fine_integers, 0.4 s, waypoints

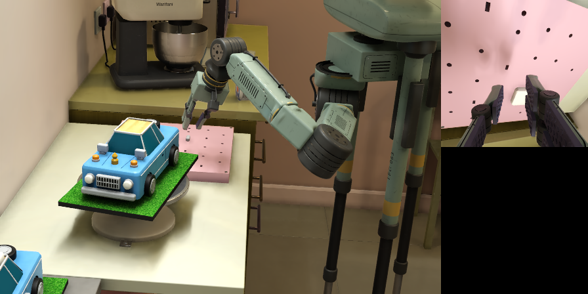R 595 -89 978, 22 -42 -88, 96 -5 26, 27. Base. Camera 1088 1668 1662, -29 -88 -38, -96 29 5
59523,-8866,97780,19773,17739,-1687,2688,0,0,0

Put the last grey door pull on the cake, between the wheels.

57951,-19253,93440,25100,18041,-190,2621,0,1,0
